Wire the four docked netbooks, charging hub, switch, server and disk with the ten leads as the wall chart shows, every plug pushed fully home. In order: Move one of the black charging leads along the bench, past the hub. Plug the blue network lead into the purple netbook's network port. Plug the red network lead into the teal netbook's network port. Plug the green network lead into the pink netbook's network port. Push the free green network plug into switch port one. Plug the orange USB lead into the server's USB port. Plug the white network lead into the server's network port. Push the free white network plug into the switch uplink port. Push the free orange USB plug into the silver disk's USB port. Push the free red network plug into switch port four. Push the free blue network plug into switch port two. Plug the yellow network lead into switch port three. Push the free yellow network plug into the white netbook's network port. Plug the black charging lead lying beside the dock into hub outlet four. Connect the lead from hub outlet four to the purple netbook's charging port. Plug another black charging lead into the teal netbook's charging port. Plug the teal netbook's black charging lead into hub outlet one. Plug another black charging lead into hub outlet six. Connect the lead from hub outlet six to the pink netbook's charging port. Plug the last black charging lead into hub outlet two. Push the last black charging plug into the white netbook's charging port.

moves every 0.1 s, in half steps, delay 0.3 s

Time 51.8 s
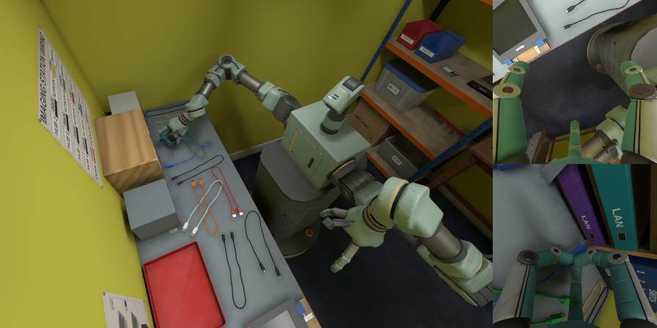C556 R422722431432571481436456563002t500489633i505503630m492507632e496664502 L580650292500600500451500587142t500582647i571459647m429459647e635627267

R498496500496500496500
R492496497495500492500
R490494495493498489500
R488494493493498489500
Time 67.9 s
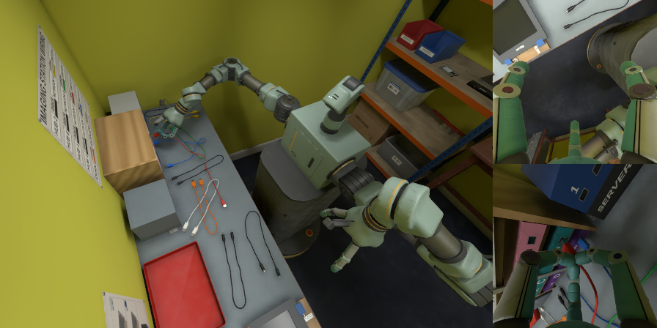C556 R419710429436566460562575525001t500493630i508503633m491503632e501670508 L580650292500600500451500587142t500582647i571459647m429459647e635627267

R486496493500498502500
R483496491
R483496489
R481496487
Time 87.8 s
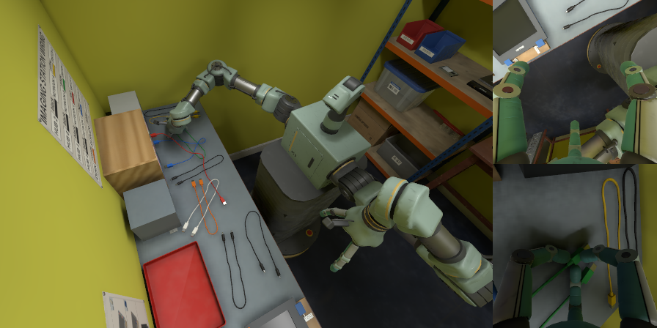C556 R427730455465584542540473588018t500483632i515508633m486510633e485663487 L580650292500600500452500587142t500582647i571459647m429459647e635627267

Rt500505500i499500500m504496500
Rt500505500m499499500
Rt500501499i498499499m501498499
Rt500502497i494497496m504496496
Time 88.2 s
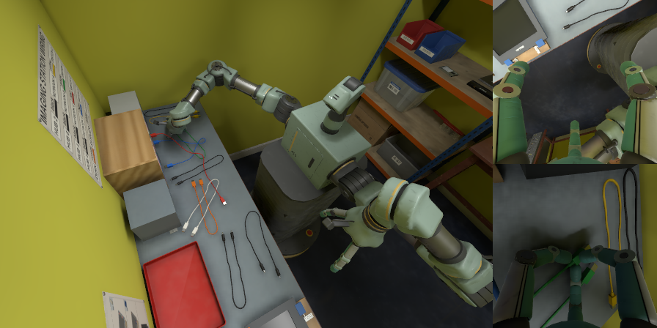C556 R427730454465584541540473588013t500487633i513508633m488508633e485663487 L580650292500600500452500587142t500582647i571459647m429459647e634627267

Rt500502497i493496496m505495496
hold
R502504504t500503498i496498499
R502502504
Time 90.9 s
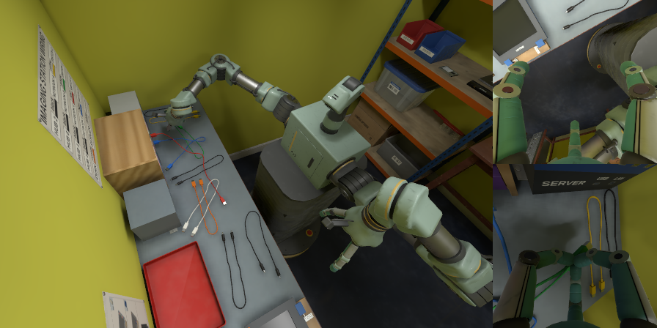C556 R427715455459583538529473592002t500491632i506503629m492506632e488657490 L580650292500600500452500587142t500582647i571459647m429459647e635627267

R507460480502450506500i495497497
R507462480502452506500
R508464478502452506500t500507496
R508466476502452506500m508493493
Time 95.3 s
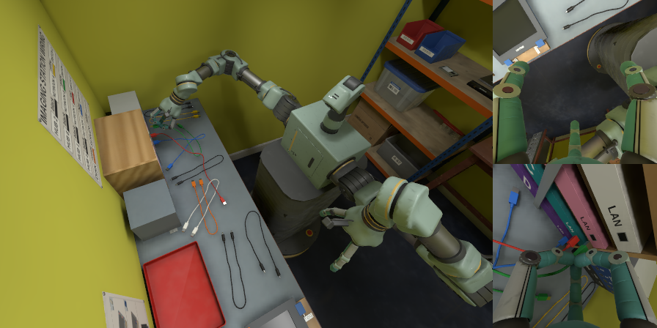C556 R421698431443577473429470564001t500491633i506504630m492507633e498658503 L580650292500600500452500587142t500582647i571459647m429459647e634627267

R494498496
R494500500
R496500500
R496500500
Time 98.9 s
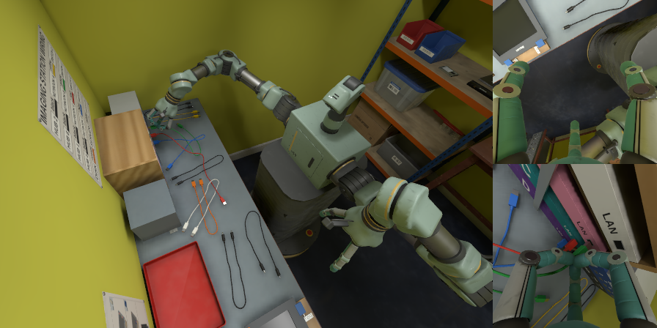C556 R418698430447580473427473563001t500491633i504503629m491506632e495657499 L580650292500600500451500587142t500582647i571459647m429459647e634627267

hold
R502498500502500498500
hold
hold
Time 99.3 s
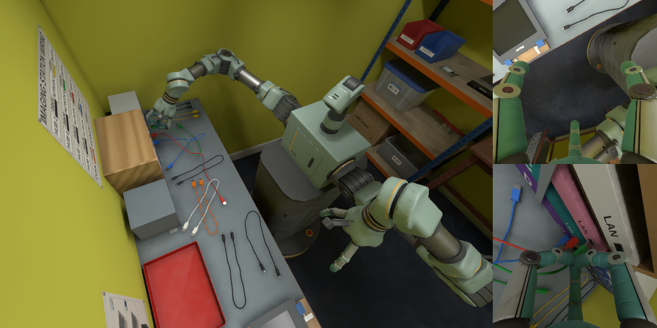C556 R419697430451585480427472562001t500491633i504504630m491506633e493654496 L580650292500600500452500587142t500582647i571459647m429459647e634627267

hold
R502496498500502498500
R504494496502506496500
R504494494502508496500
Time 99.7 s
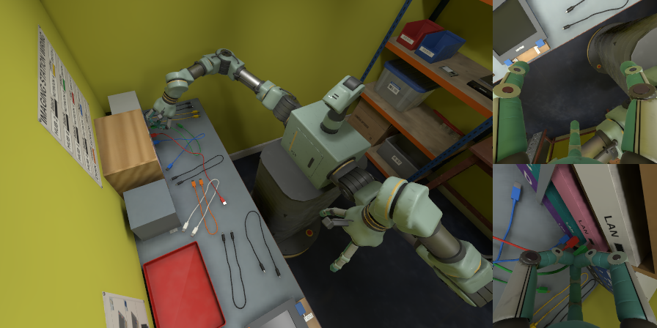C556 R419697430451585480426472562001t500491633i504504630m491506633e492653495 L580650292500600500452500587142t500582647i571459647m429459647e634627267

R502496496502506496500
R500498498
R498500502
R496502502
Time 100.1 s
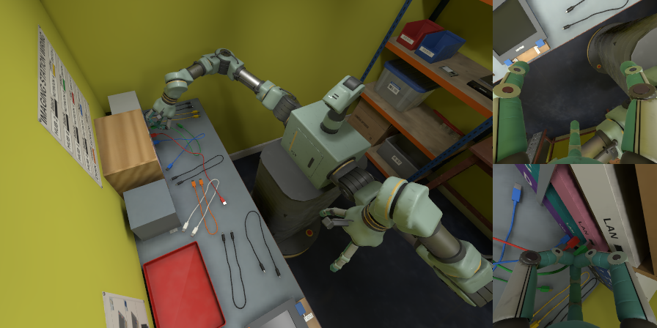C556 R419697429452586482427473563001t500491633i504504630m491506633e492652494 L580650292500600500452500587142t500582647i571459647m429459647e634627267

hold
R494498500i495496496m511493492
R494496498500500502500t500509494i494495495m512492491
R492494495498500506500t500510493i493495494m513492490
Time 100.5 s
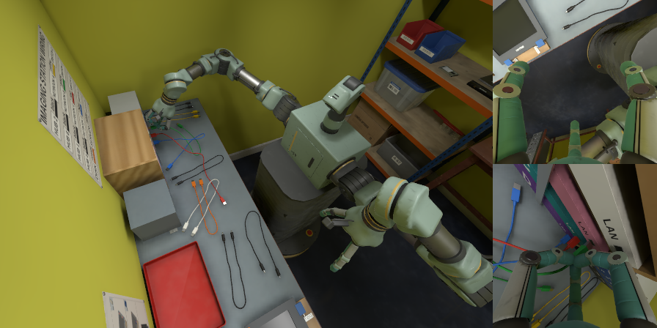C556 R419697429453587483428474564001t500491633i504504630m491506633e491652493 L580650292500600500452500587142t500582647i571459647m429459647e634627267

R488496493493500514500i492494493m513491489
R484498493491500519500
R480498495490500521500
R478498492493500518500
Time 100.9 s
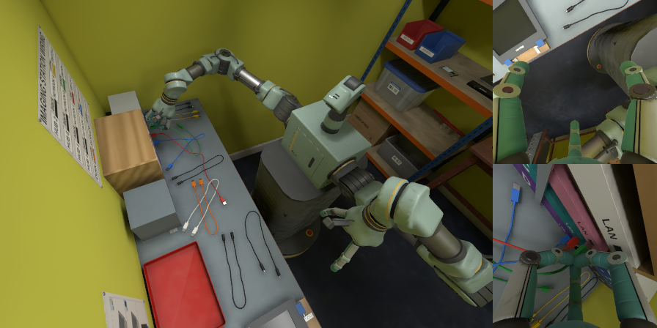C556 R418697429452586483428473564001t500491633i504504630m491506633e491652493 L580650292500600500452500588142t500582647i571459647m429459647e634627267

R475498490i494496495m513493491
R473502488t500508496i497498498m510495494
R471504488t500505498i500499500m507497497
R496504500500500500500
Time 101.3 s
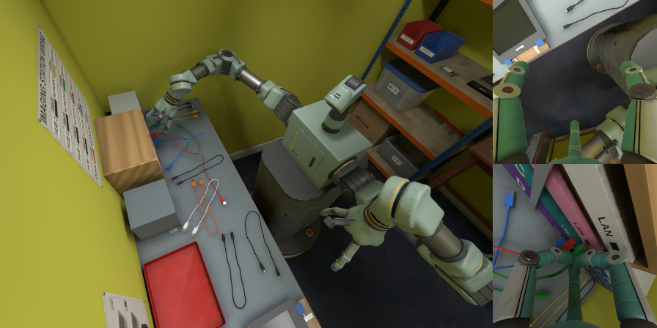C556 R418696429444580479431470566001t500490633i504503629m490505632e493655496 L581650293500600500452500588142t500582647i571459647m429459647e634627267

hold
R498508500
Ri500499500
hold
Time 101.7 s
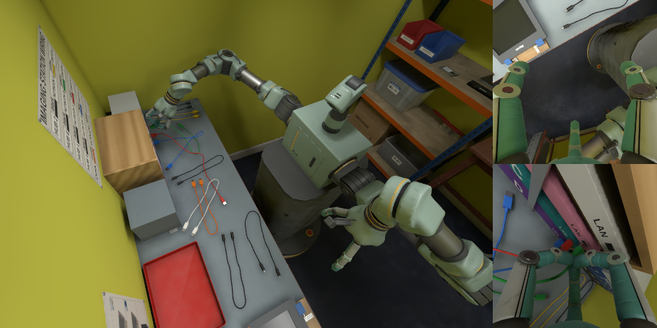C556 R417696429444580479432469566002t500490632i504503630m489506633e493655496 L581650292500600500452500587142t500582647i571459647m429459647e634627267

hold
hold
hold
R494502496500498504500
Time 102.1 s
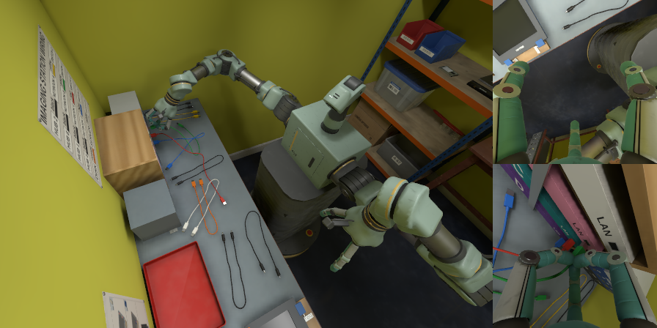C556 R418696429444580479431470566003t500490633i504503630m489506633e493655497 L580650292500600500451500587142t500582647i571459647m429459647e634627267

hold
hold
hold
hold
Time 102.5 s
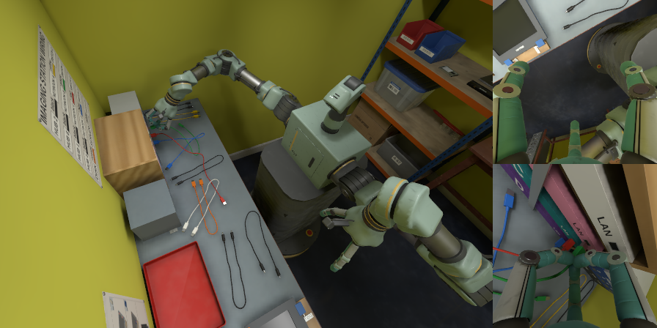C556 R418696429444580479431470566003t500490633i504503630m489506633e493655497 L580650292500600500452500587142t500582647i571459647m429459647e634627267

hold
hold
hold
hold
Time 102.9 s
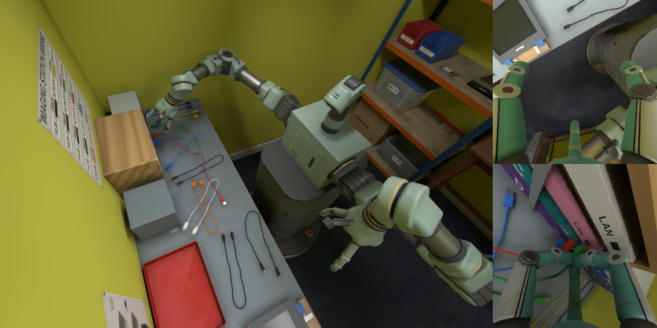C556 R418697429443579478431469566003t500490633i504503630m489506634e493656497 L580650292500600500452500587142t500582647i571459647m429459647e634627267

hold
hold
hold
hold
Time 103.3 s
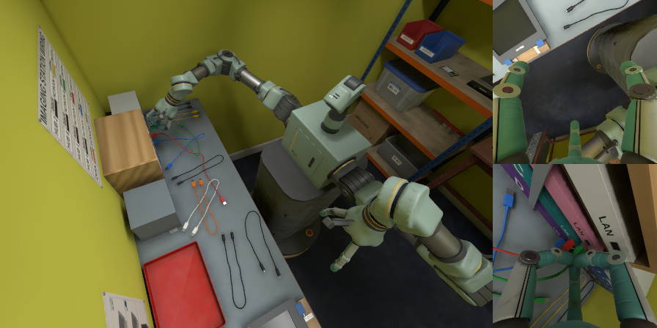C556 R418697429443579478431469566003t500490633i504503630m489506634e493656497 L580650292500600500452500587142t500582647i571459647m429459647e634627267

hold
hold
R500498500
R506498502
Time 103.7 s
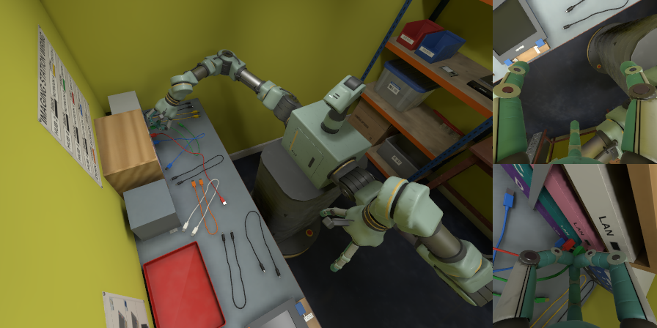C556 R418697429443579478431469566003t500490633i504503630m489506634e493656497 L580650292500600500452500587142t500582647i571459647m429459647e634627267

R512498505
R516496507
R516496505t500506497i499498499m507495495
R512496505t500506496i498498498m507495495
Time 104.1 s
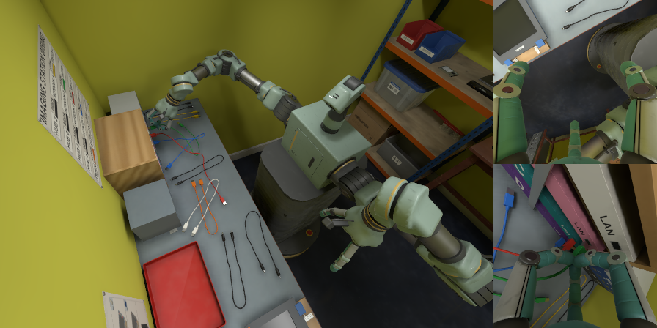C556 R418697429443579478431469566002t500491633i504503630m490506633e494656498 L580650292500600500452500587142t500582647i571459647m429459647e634627267

hold
Rt500506496i497498498m508494494
Rt500507495i496497497m509494493
Rt500508494i495496495m510493492
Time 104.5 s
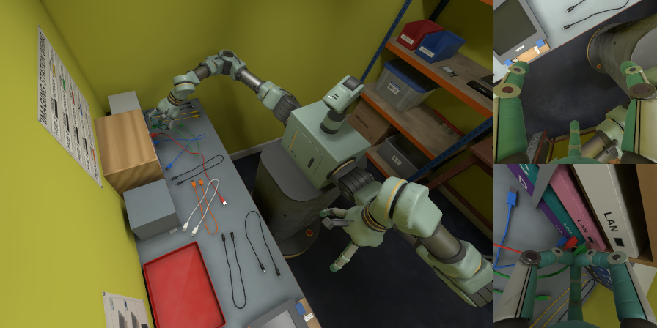C556 R420697430443579478431469566001t500491633i505504630m491506633e495656499 L580650292500600500451500587142t500582647i571459647m429459647e635627267

hold
Ri495496496
hold
hold
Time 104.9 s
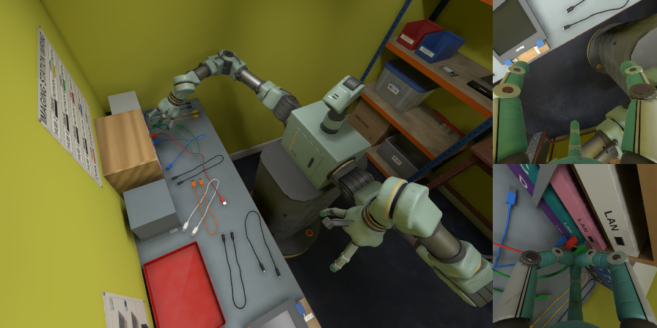C556 R420697430443579478431469566001t500491633i505504630m491506633e495656500 L580650292500600500452500587142t500582647i571459647m429459647e634627267

hold
hold
hold
hold
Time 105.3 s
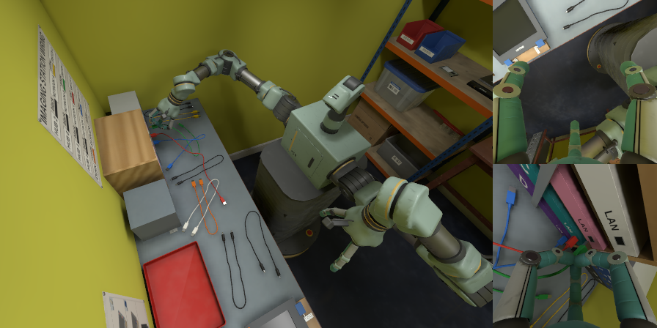C556 R420697430443579478431469566001t500491633i505504630m491506633e495656500 L580650292500600500452500587142t500582647i571459647m429459647e634627267

hold
hold
R500496498500498502500
R500498498500496504500
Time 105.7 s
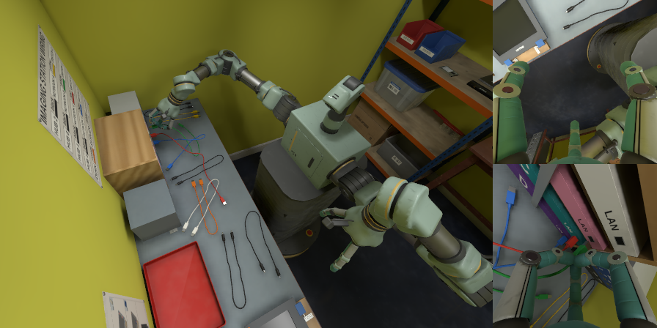C556 R420697430443579478431469566001t500491633i505504630m491506633e495656500 L580650292500600500452500587142t500582647i571459647m429459647e634627267

R498498498500496504500
R498500498500496506500
R498498498500496504500
hold
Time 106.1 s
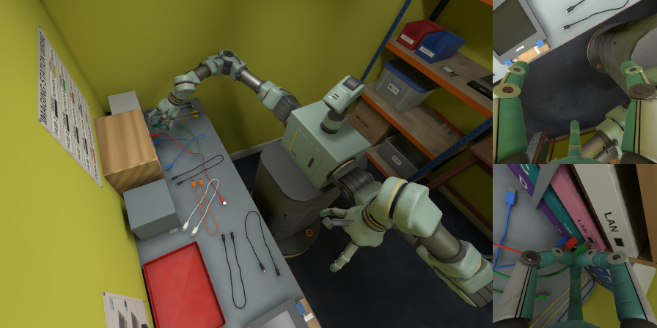C556 R420697430442579477431468565001t500491633i505504630m491506633e495657500 L580650292500600500452500587142t500582647i571459647m429459647e634627267

R502496500
hold
hold
R502496500498500500500
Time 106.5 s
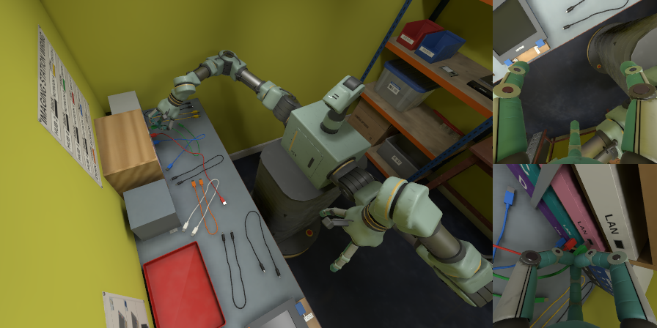C556 R419697429441577476430467564001t500491633i505504630m491506633e495657500 L580650292500600500452500587142t500582647i571459647m429459647e634627267

R500496500492498497500
R498496500490498495500
hold
R498498500
R496500500
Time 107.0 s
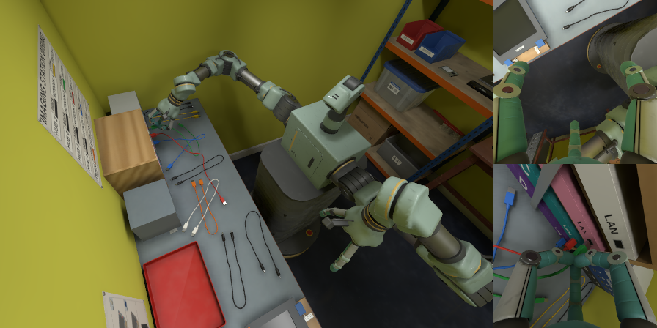C556 R419697429441577476430467564001t500491633i505504630m491506633e496657500 L580650292500600500452500587142t500582647i571459647m429459647e634627267

R496500500
R494500500
Rt500509493i493495494m512492490
R492498497t500510493m513491490
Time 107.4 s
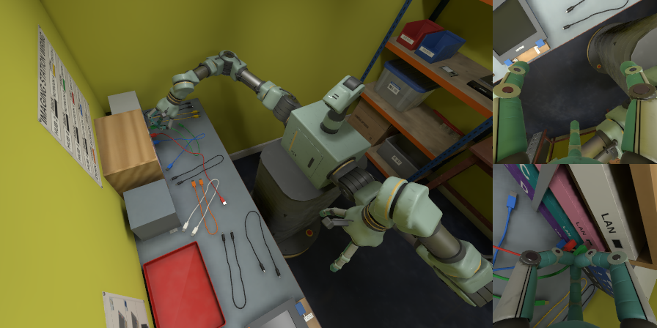C556 R418697429443577472429471564001t500491633i505504630m491506633e496658501 L580650292500600500452500587142t500582647i571459647m429459647e634627267

R490496495t500511493i492494493m514491489
R500498500
hold
R500498502
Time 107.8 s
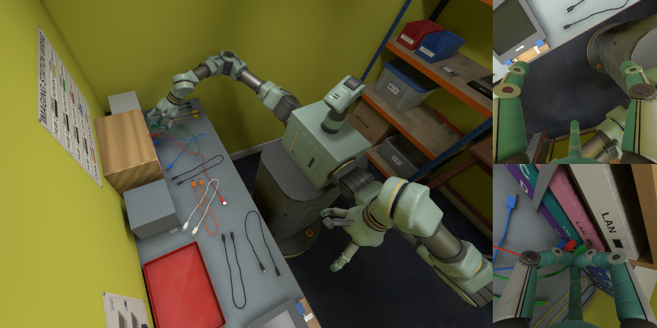C556 R418697429443578472429471564001t500491633i504503630m491506633e496658500 L580650292500600500452500587142t500582647i571459647m429459647e634627267

hold
R500496500
hold
hold
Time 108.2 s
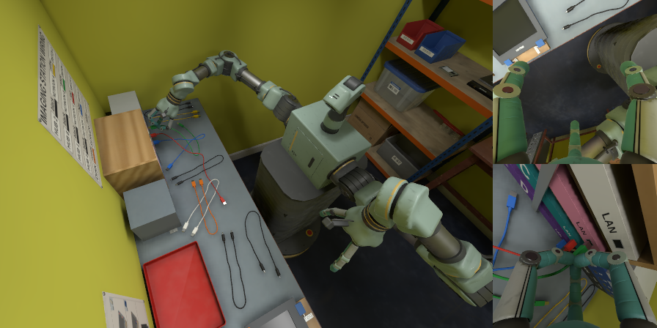C556 R418697429443578472429471564001t500491633i504503630m491506633e496658501 L580650292500600500452500587142t500582647i571459647m429459647e634627267

hold
hold
hold
R502496500
R506496502502500502500
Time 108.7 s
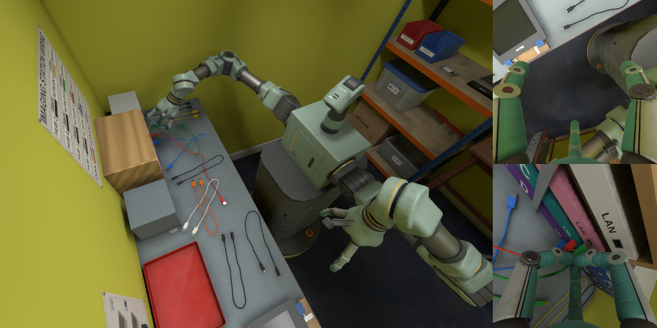C556 R418697429443578472429471564001t500491633i504503630m491506633e496658501 L580650292500600500452500587142t500582647i571459647m429459647e634627267

R506494502504498504500
R506494500506496506500t500510493i493495494m512491490
Rt500508494i495496496m510492492
hold
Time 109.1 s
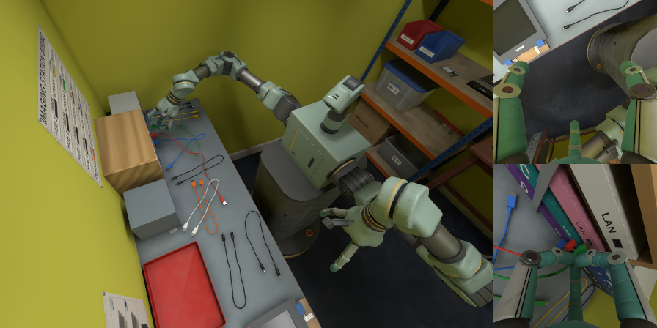C556 R418697429443578472429471564001t500491633i504503630m491506633e496658501 L580650292500600500452500587142t500582647i571459647m429459647e634627267

hold
hold
hold
R502498500500498500500
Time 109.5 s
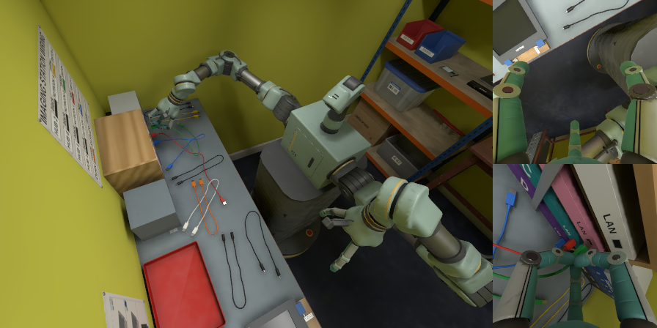C556 R419697430442577473429468562001t500492633i504504631m492506634e496658501 L580650292500600500452500587142t500582647i571459647m429459647e634627267

hold
R500498498
R498496498
R496496496
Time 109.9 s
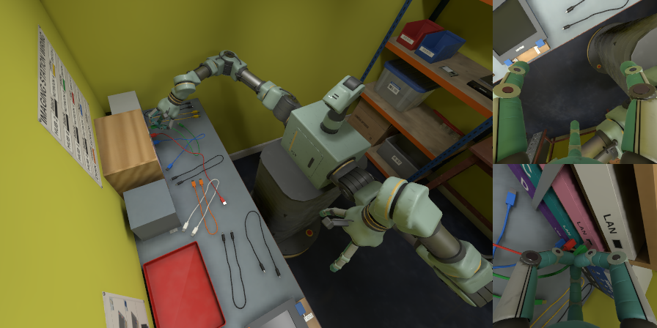C556 R419697430442577473429467562001t500492633i504504631m492506634e496658501 L580650292500600500452500587142t500582647i571459647m429459647e634627267

R494496496
R492496495
hold
Rt500509494i493495495m512492491
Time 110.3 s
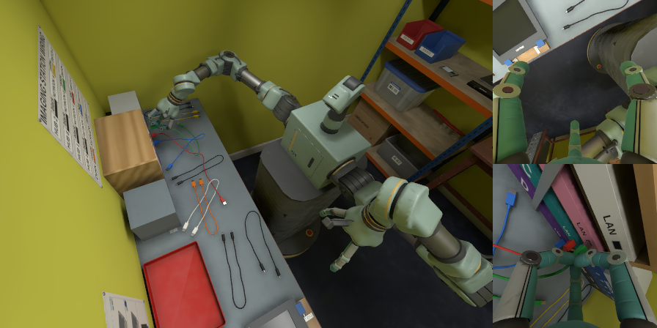C556 R419697429442577473428467562001t500492633i504504631m492506634e496658501 L580650292500600500452500587142t500582647i571459647m429459647e634627267

Rt500510493i492495494m513491490
Rt500511492i491494492m514491488
hold
hold
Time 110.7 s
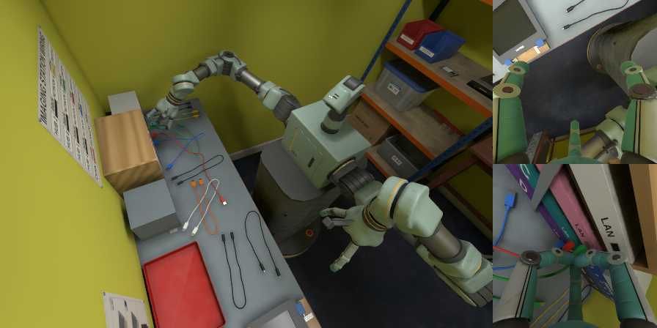C556 R418697429442577473428468562001t500491633i504504631m491506634e495658500 L580650292500600500452500587142t500582647i571459647m429459647e634627267

hold
hold
R494496498
R488496495
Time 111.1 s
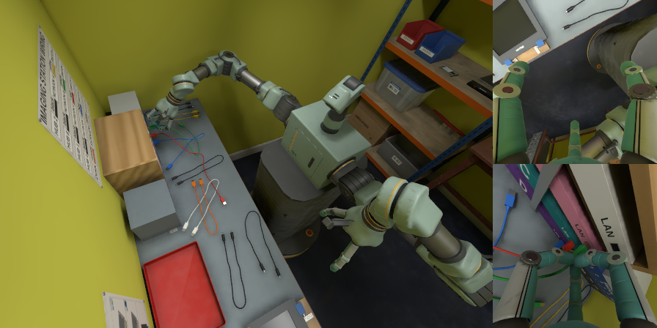C556 R418697429442577473428468562000t500491634i504503631m491506634e495658500 L580650292500600500452500587142t500582647i571459647m429459647e634627267

R484498495
R486498495
R484496495
R482496493
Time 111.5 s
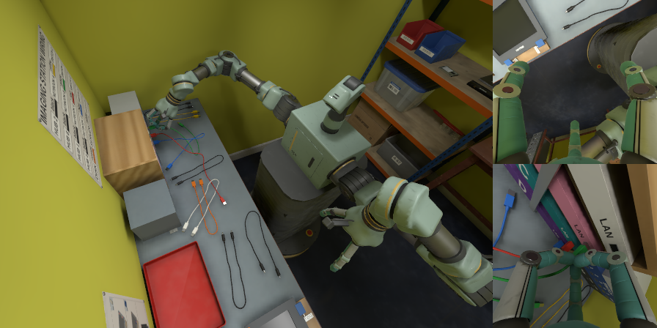C556 R417697429442577473428468562000t500491633i504503631m491506634e495658500 L580650292500600500452500587142t500582647i571459647m429459647e634627267

R480496493
R481498491
R482498493
R480496493
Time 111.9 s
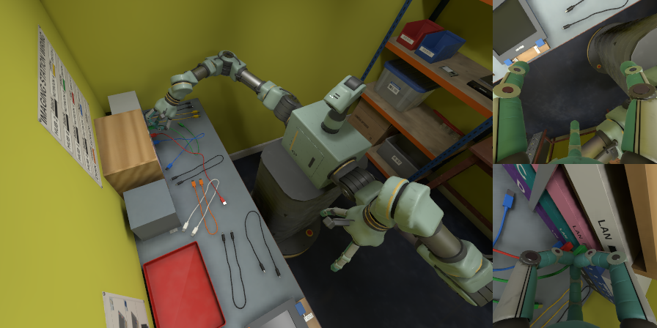C556 R416697428442577473428468562001t500491633i504503630m491506633e494657499 L581650292500600500452500588142t500582647i571459647m429459647e634627267

R479496490
hold
hold
hold
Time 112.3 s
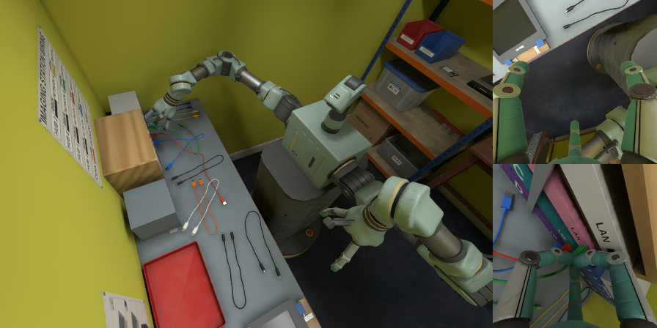C556 R415697428442577473428468562001t500491633i504503630m491506633e493657498 L581650292500600500452500588142t500582647i571459647m429459647e634627267

hold
hold
hold
hold
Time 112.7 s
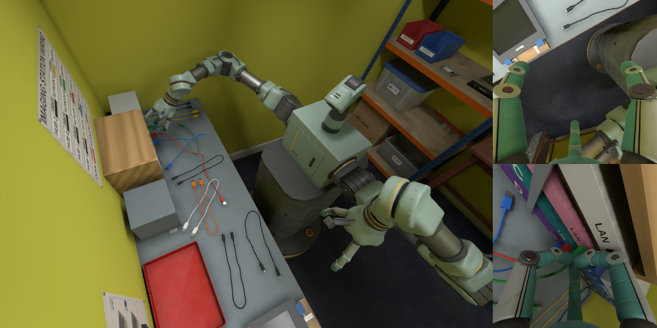C556 R415697428443577473428468562001t500490633i504502630m490505633e493657497 L581650293500600500452500588142t500582647i571459647m429459647e634627267

hold
hold
hold
hold
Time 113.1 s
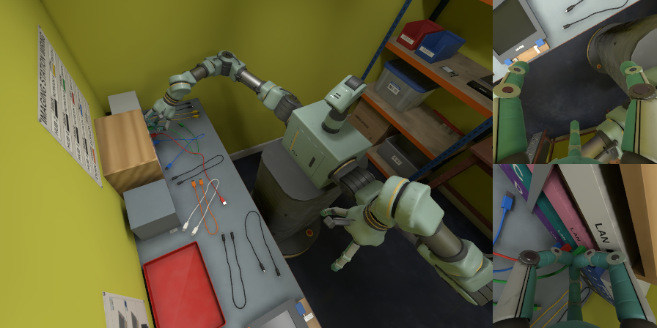C556 R415697428443577473428468562001t500490633i504502630m490505633e493657497 L581650293500600500452500587142t500582647i571459647m429459647e634627267

hold
hold
hold
hold
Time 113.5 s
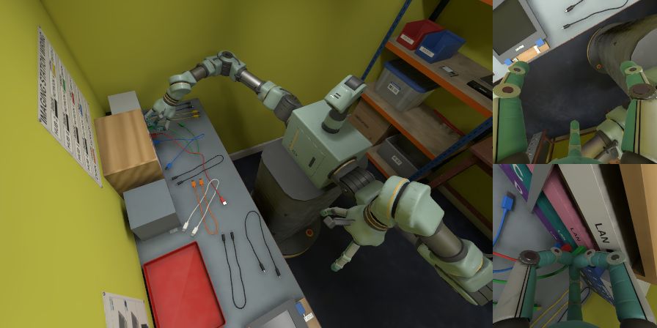C556 R415697428443577473428468562001t500490633i504502630m490505633e493657497 L581650293500600500452500587142t500582647i571459647m429459647e634627267

hold
hold
hold
hold
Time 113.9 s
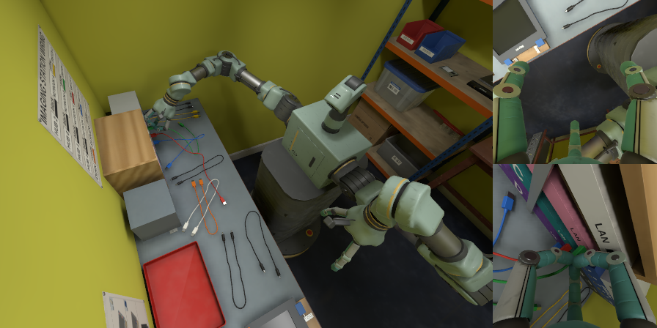C556 R415697428443577473428468562001t500490633i503502630m490505633e493657497 L581650293500600500452500587142t500582647i571459647m429459647e634627267

hold
hold
hold
hold
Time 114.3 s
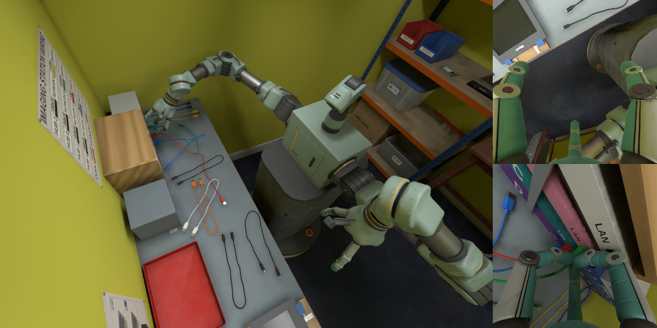C556 R415697428443577473428468562001t500490633i503502630m490505633e493657497 L581650293500600500452500587142t500582647i571459647m429459647e634627267

hold
hold
hold
hold
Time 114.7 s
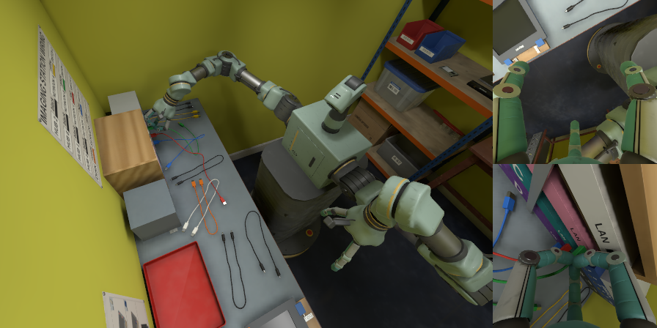C556 R415697428443577473428468562001t500490633i503502630m490505633e493657497 L581650293500600500452500587142t500582647i571459647m429459647e634627267

hold
hold
hold
hold
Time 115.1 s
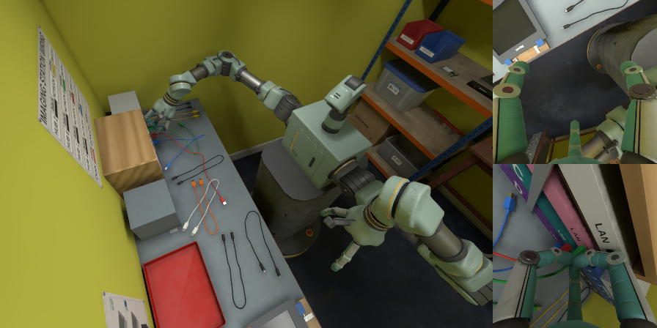C556 R415697428443577473428468562001t500490633i503502630m490505633e493657497 L581650293500600500452500587142t500582647i571459647m429459647e634627267

hold
hold
hold
hold
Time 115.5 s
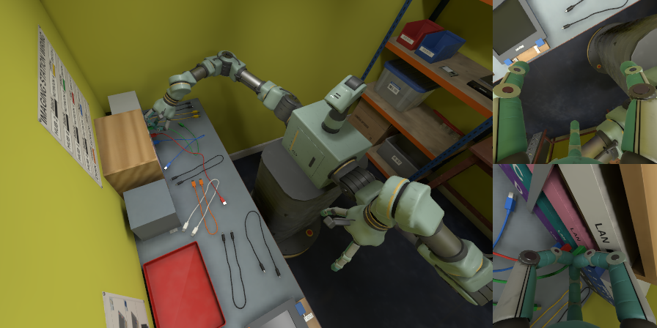C556 R415697428443577473428468562001t500490633i503502630m490505633e493657497 L581650293500600500452500587142t500582647i571459647m429459647e634627267

hold
hold
hold
hold
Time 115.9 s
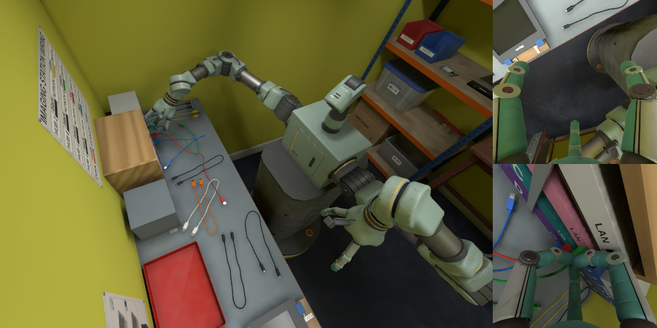C556 R415697428443577473428468562001t500490633i503502630m490505633e493657497 L581650293500600500452500587142t500582647i571459647m429459647e634627267

hold
hold
hold
R490496495i492495493m515492489
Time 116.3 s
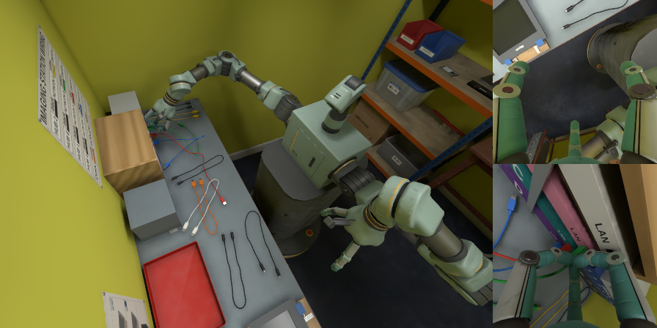C556 R415697428443577473428468562001t500490633i503502630m490505633e493657497 L581650293500600500452500587142t500582647i571459647m429459647e634627267

R498496500t500508494i497498496m511494492
R500496500t500500498i505502500m502499497
R504494502500502502500t500494500i510506503m496503500
R520478507t500493500i510506503m495504500
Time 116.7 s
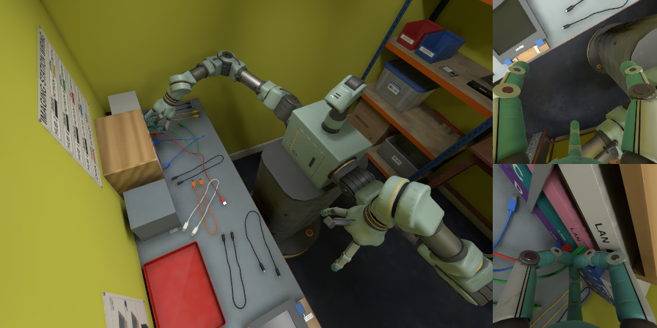C556 R415697428442577473428468562001t500490633i504502630m490505633e493657497 L581650293500600500452500587142t500582647i571459647m429459647e634627267

R539464519500506500500t500493501i508505503m495504501
R554458532502516498500t500497500i507503502
R563470545502530496500i502501501m499500500
R559488550502540496500t500501500
